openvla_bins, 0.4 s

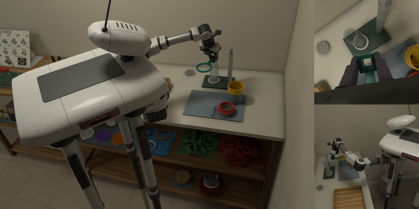R 332 -279 1621, 37 45 81, 78 33 -54, 31. Base. Camera 1104, -12 -76 -64

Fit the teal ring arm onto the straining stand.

144 105 119 135 173 166 0 128 128 128
